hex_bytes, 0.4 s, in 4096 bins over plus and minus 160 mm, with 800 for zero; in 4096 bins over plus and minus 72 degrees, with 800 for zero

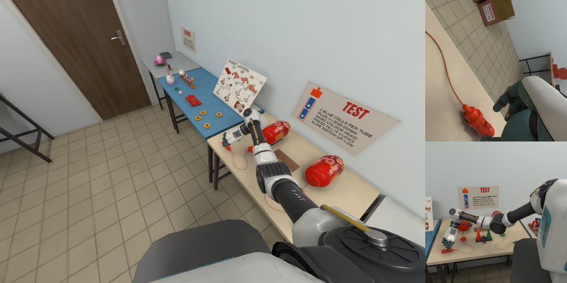R 91 643 544, -26 87 41, -84 0 -54, 23, tips 15 20 125, 15 73 126, 6 43 74, -10 40 66, -22 39 59. Base. Camera 690, 0 76 65, 100 0 0

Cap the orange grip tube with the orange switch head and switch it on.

81B807834801806802C45800800800800800800800800800800800800800800800800800800
